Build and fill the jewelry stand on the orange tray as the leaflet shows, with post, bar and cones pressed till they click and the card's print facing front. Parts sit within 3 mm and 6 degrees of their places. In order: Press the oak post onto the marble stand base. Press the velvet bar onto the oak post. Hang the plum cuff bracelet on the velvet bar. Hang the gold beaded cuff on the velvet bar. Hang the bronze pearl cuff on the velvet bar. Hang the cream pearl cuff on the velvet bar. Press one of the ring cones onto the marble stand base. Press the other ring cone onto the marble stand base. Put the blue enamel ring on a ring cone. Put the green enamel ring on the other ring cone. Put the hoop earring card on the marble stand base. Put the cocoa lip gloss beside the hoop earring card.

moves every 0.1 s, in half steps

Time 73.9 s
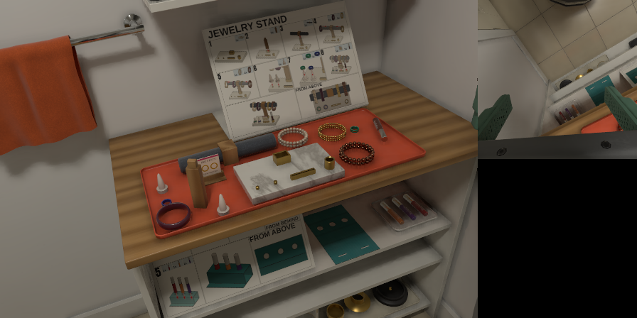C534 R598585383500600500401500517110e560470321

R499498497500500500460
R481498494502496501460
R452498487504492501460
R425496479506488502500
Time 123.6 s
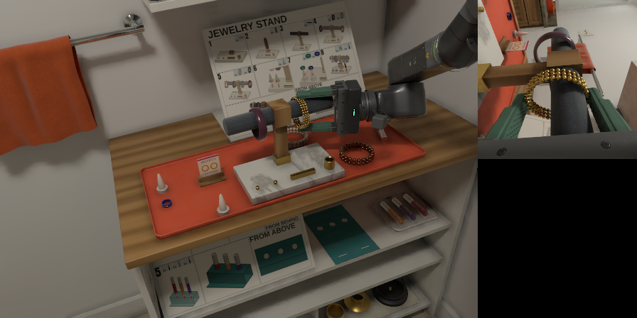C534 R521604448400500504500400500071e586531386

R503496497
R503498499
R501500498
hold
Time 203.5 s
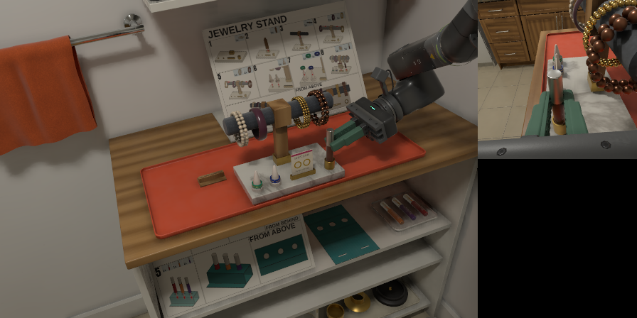C534 R536618433410532471469500595014e587530385

hold
hold
hold
hold
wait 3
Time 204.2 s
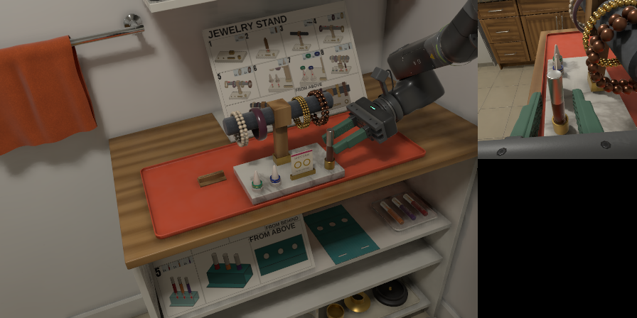C534 R536618433410532471469500595035e587530385

R523490505
R548480513
R560464517
R562452517
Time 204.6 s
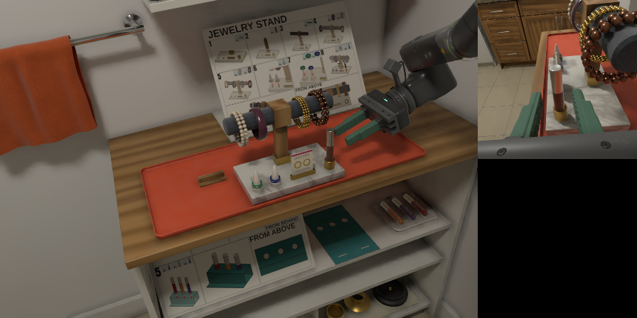C534 R544614436410532471469500595035e591530384

R554444515
R544444512
R535452509
R527462507
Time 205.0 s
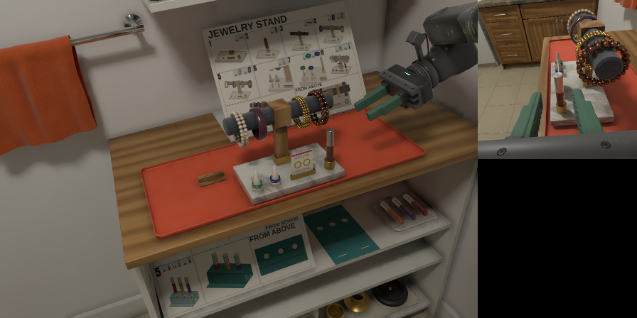C534 R555602439410533471469500595035e595528380

R514478502
R503492499
hold
hold
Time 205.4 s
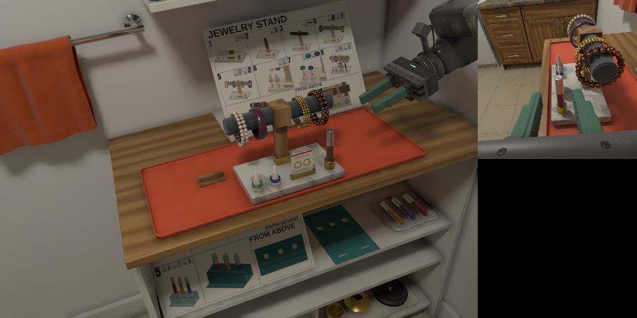C534 R556600439410532471469500595035e595527379

hold
hold
hold
hold
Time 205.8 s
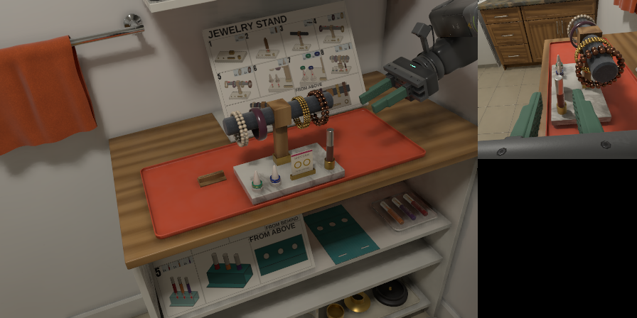C534 R556600439410532471469500595035e595527379

hold
hold
hold
hold
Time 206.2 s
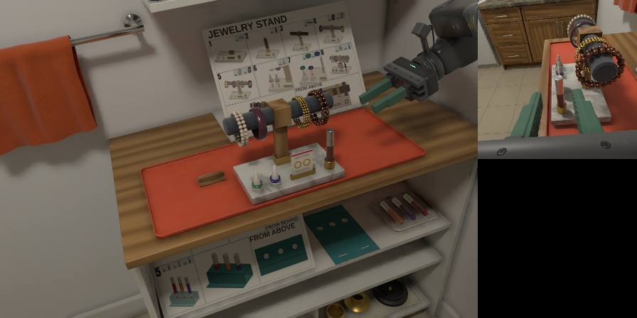C534 R556600439410532471469500595035e595527379

done
